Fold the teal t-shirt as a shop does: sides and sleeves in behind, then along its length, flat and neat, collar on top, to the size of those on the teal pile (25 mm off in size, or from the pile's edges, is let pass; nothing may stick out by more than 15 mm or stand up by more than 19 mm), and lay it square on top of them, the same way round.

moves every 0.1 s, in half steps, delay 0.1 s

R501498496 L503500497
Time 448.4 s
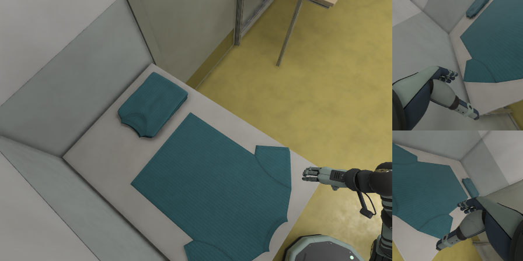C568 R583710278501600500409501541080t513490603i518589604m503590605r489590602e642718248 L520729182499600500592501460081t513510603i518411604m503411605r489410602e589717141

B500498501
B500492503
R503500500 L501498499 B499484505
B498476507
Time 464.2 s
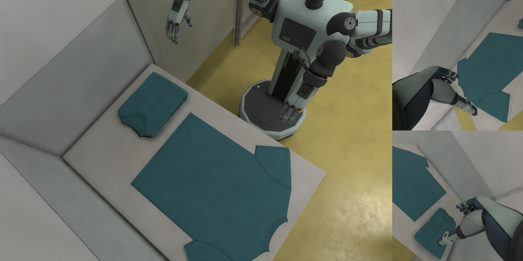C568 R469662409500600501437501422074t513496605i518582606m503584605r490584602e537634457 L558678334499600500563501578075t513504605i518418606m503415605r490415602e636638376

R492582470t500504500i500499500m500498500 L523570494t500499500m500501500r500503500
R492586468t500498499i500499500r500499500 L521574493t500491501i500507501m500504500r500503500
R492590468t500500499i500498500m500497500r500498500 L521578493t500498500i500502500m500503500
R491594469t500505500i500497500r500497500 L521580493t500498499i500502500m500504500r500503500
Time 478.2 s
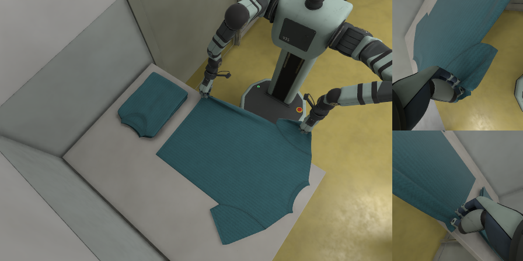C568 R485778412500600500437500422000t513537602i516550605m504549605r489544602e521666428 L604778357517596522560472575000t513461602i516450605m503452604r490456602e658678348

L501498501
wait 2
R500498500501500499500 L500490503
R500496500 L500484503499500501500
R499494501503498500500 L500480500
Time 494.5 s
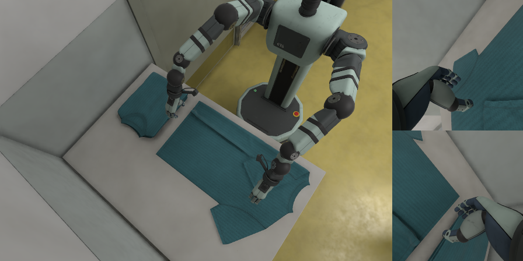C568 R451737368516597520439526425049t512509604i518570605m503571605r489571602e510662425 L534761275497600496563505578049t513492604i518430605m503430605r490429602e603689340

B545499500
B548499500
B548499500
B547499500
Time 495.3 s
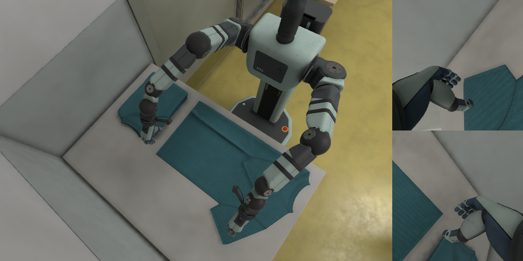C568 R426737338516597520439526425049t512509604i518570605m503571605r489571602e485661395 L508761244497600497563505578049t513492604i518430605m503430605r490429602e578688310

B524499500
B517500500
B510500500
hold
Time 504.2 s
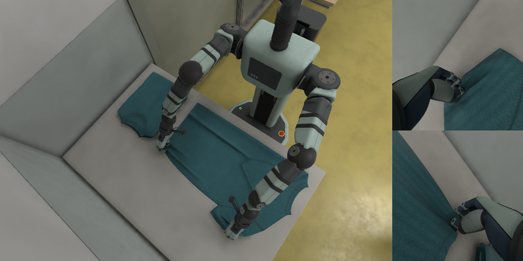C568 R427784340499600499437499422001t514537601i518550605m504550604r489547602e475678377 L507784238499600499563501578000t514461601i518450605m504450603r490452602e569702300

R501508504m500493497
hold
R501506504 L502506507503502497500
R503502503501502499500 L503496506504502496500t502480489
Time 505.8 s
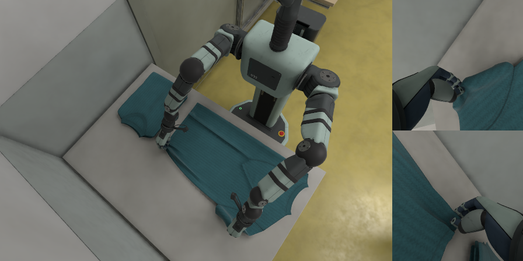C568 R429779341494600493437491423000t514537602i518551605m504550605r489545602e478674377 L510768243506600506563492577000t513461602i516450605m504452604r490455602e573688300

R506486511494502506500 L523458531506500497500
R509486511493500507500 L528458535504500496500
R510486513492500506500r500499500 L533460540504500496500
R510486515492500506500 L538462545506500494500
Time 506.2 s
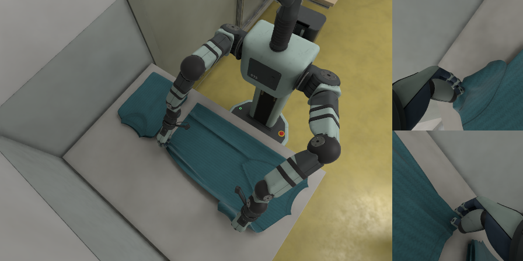C568 R430777343490599488438485423000t514538602i518551605m504550605r489545602e479671378 L516759250508599509563487577000t513461602i516450605m504452604r490455602e579679300

R510488515492500506500 L541466550507500496500e541468503
R512490517492500506500 L542470554507500496500e547474503
R513492515490500507500 L546476558506500494500
R514492517490500507500 L549482561506500494500
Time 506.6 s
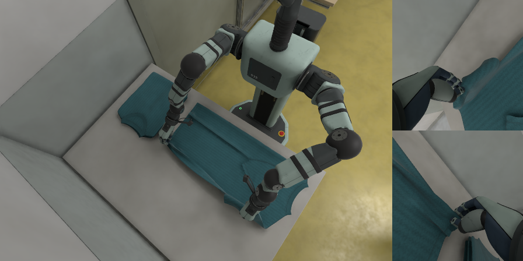C568 R432774345486597482438477425000t514538602i518551605m504550605r489545603e479669379 L525753261511598514562482576000t513461602i516450605m504452604r490455602e590671301

R515494520490500507500 L551488563506500494500
R512496520490500507500 L549496564
R513500518492500506500 L549504561
R513502518492500506500 L549510561
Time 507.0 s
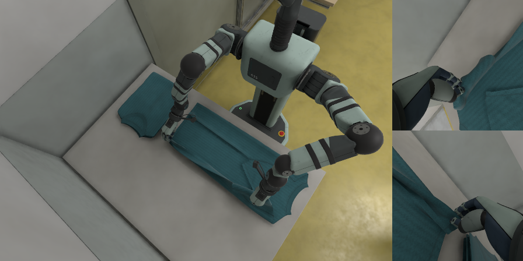C568 R435773349480595475440468427000t514538602i518551606m504550605r489545603e479670379 L536751274514598516562478575000t513461602i516450605m504452604r490455602e601666303

R512502517490500507500 L546516558e544510501
R510506518492500509500 L542522554
R510506515493500507500 L539526549
R509508514492500506500 L535528545
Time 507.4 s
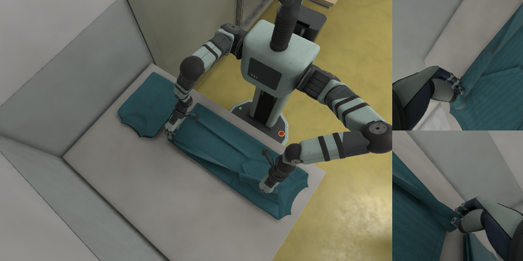C568 R437774352475592469442460429000t514538602i518551606m504550605r489545603e477673378 L546755286514598517562478575000t513461602i516450605m504452604r490455602e612667303

R507508513492502506500 L531532540
R507508513493502504500 L525534535
R506508511493500504500 L522534529
R506508508493500504500 L520532525
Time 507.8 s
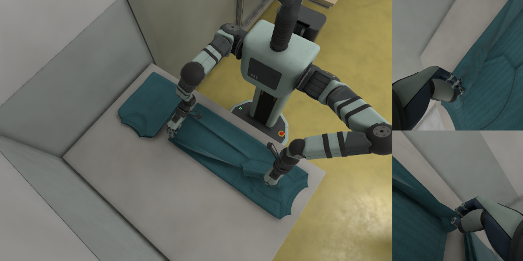C568 R439776354471589464443454431000t514538602i518551606m504550605r489545603e477678376 L552763294514598517562478575000t513461602i516450605m504452604r490455602e616670303

R504508507493500504500 L516532521
R503508508494500503500 L512530517
R503508508496500504500 L509528514
R502506507496500504500 L509524511
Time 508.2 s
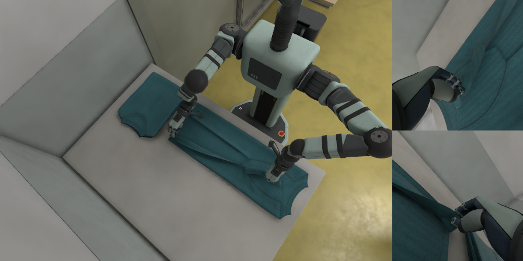C568 R440777355469586460445449433000t514538602i518551606m504550605r489545603e480684372 L555770298514598517562478575000t513461602i516450605m504452604r490455602e617674302

R500506506496500504500 L507524510
R501504504497500503500 L504522507
R501504504496500501500m500491496 L503518506
R501504504496500501500 L501516504
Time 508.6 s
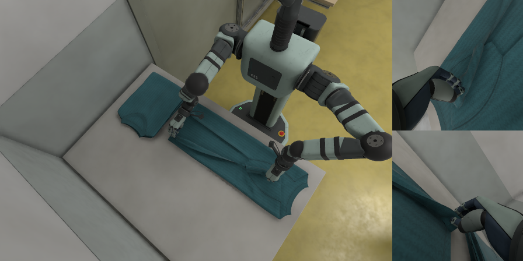C568 R440779355466584458447446435000t514538602i518551606m504550605r489545603e480688371 L556775299514598517562478575000t513461602i516450605m504452604r490455602e616677300

R501504504497500503500 L500516503
R500502503497500503500 L500514503
R500504503 L501512504
hold
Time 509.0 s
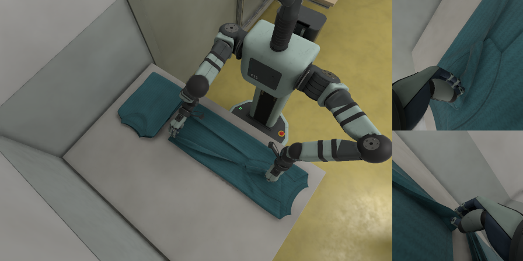C568 R440780355465583456448444436000t514538602i518551606m503550605r489545603e480691371 L557779300514598517562478575000t513461602i516450605m504452604r490455602e615679299

hold
hold
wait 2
R497498503 L497500500
hold
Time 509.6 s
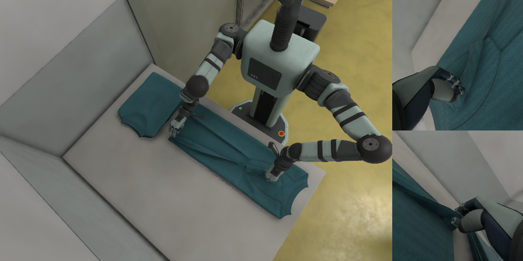C568 R440780355465583456448444436000t514538602i518551606m503550605r489545603e480691371 L557780300514598517562478576000t513461602i516450605m504452604r490455602e615680299

R499500504 L499498501
L499498501
hold
hold
hold
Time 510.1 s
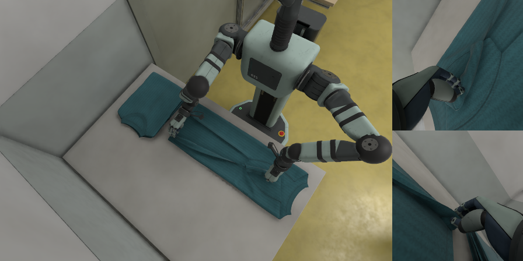C568 R440780355465583456448444436000t514538602i518551606m503550605r489545603e480691371 L556780299514598517562478575000t513461602i516450605m504452604r490455602e614680299

hold
R500498503
Rt501518491i498483494m501492497 Lt502482491i501516494
R501496504t500506497i499490496m500496498r500503500 L500496503501500501500t501494497i501509497m500501499r500497500
R501494504t499493502i500498499m500501500r500507500 L501496504503498500500t499507502i501501500m500497501r500493500
R501494504t499485502i501504499m500506500r500511500 L503496503t498516502i499494500m500493501r500491500
Rt499488503i500501500m500502500r500505500 L501496504503500497500t498513503i500498500m500497501r500495500
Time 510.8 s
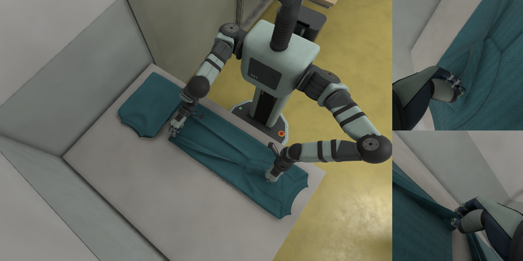C568 R440779355465583456448444436003t514535603i518550605m503551605r489549602e481691370 L556779300514597518561477576001t514464603i518450605m504450604r490451602e614680299

R501498504t499488501i500505500m500504500r500505500 L501496504504500496500t499512501i500495500m500495500r500495500e499502499
R501498504t500492500i500506500m500506500r500506500 Lt500508500i500494500m500494500r500493500e499504499
Rt500491500i500509500m500509500r500508500 Lt500509500i500491500m500491500r500492500
Rt500493500i500508500m500508500r500508500 Li500492500m500492500r500492500
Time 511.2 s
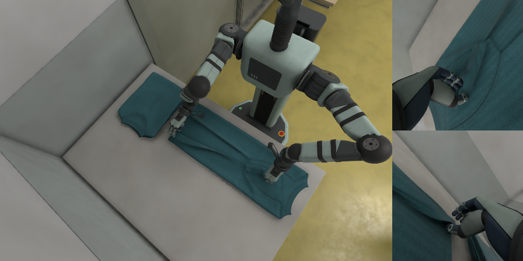C568 R440779356465583456448444436023t513521604i518556605m503557605r489557603e482691370 L557779300516597520561474575023t512479604i518443605m504443605r490443602e614680299

Lt500505500
hold
hold
hold
R504498510504500499500 L506498511503500497500
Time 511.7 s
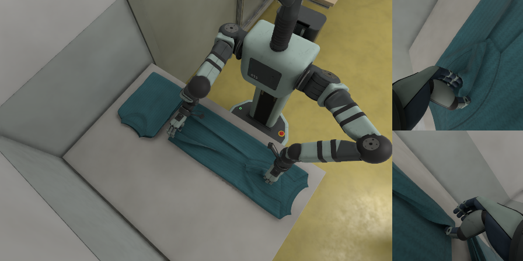C568 R440779356465583456448444436035t512516604i518563605m503563605r489563603e482691370 L557779300516597520561474575035t512484604i518437605m504437605r490437602e614680299

R509496517507498496500 L513498518506502494500
R512494517508498494500 L515496520507502496500
R514494517510500493500 L515496520507500496500
R510492518510500493500 L515498520504500496500
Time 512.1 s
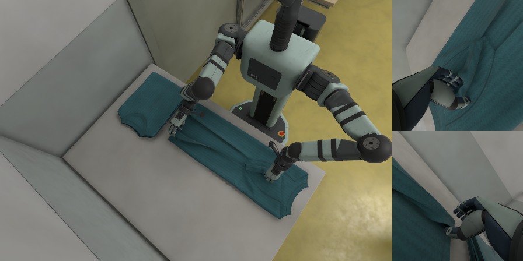C568 R442778358468586460447448433035t512515604i518563605m503563605r489563603e486690368 L559779303519595523561470574035t512485604i518437605m504437605r490436602e615679299

R509492520508500494500 L513498521504500496500
R510492518508502494500e510504493 L513496521506500494500
R510488518507500493500e493510502 L516496521506500494500
R509486517507500493500e490506502 L515498520506500494500e501498499
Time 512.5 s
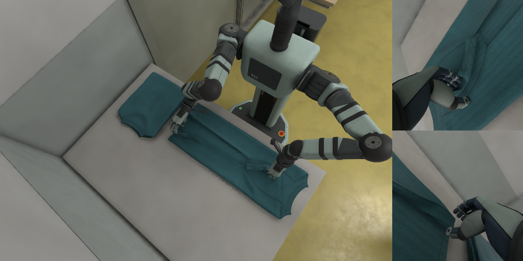C568 R445777361472590466444456430035t512515604i518563605m503563605r489563603e492690366 L562778307522594527559465572035t512485604i518437605m504437605r490436602e615678300

R510488515507498493500e490496507 L513498521507500496500e503502503
R510488515507500493500e496488504 L516498521507500496500
R510484515506500494500e493478507 L513496518504500496500
R507492513504500496500e475472515 L509500511
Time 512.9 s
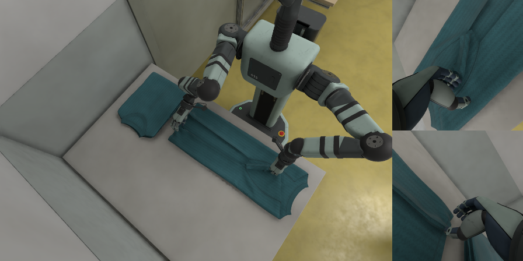C568 R447774364476593472442463428035t512515604i518563605m503563605r489563603e491690366 L565778311526591532558459570035t512485604i518437605m504437605r490436602e616678300

Re459462525 L503498506501500499500
Re450460532
R499498504e447464538
Re446466542
